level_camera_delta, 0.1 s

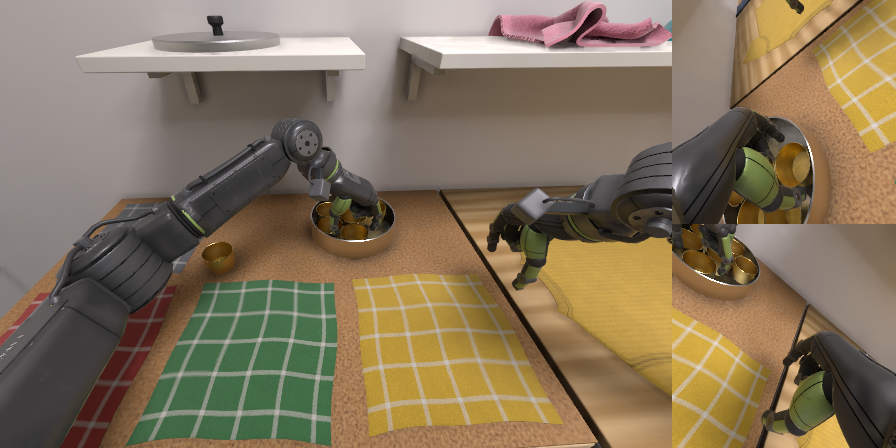R 267 319 309, 0 100 1, -5 -1 100, 42, tips 15 7 124, 15 86 126, 6 44 74, -10 40 66, -22 40 59. L 39 363 451, -2 100 9, -98 0 -22, 42, tips 15 -8 124, 15 -86 126, 6 -43 74, -10 -41 65, -22 -39 59. Base. Head -3 38. Camera 1221, 0 62 79, 100 0 0

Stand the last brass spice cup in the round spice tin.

R500500500500500500499t500499500i499501500m500500500r500500500l500500500 L496482499501498500501t500500500i500501500m500499499r500500500l500500500 B500500500
